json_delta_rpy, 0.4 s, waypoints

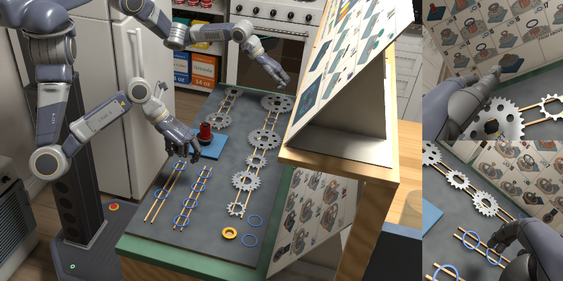R 419 -164 98, 1 0 -100, 100 0 1, 56, tips 15 12 125, 24 83 126, 6 84 125, -10 40 65, -21 39 59. L 587 306 92, 6 -18 -98, -98 -18 -3, 0, tips 64 -96 80, 23 -80 105, 5 -85 111, -13 -79 106, -31 -69 91. Base. Camera 780 -1077 899, -23 76 -61, 95 30 3

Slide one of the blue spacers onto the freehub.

{"right": {"position": {"x": -21.6, "y": 36.0, "z": -40.7}, "rotation": {"roll": 0.0, "pitch": 0.1, "yaw": 0.1}, "grip": 0.60, "thumb": {"thumb_x": 0.0, "thumb_y": -1.9, "thumb_z": 0.0}, "index": {"index_x": 0.0, "index_y": 1.0, "index_z": 0.0}, "middle": {"middle_x": 1.0, "middle_y": 0.1, "middle_z": 0.0}, "ring": {"ring_x": -0.1, "ring_y": -0.2, "ring_z": 0.4}, "little": {"little_x": 0.4, "little_y": 0.0, "little_z": -0.3}}, "left": {"position": {"x": 57.8, "y": 43.9, "z": -43.3}, "rotation": {"roll": -4.9, "pitch": -2.0, "yaw": 4.8}, "thumb": {"thumb_x": 0.1, "thumb_y": -0.6, "thumb_z": -0.7}, "index": {"index_x": 0.0, "index_y": 0.1, "index_z": 0.0}, "middle": {"middle_x": 0.0, "middle_y": 0.1, "middle_z": 0.0}, "ring": {"ring_x": -0.1, "ring_y": -0.5, "ring_z": 0.6}, "little": {"little_x": 0.0, "little_y": 0.1, "little_z": 0.0}}, "base": {"forward": 0.1, "left": 0.0, "turn_left": 0.0}}
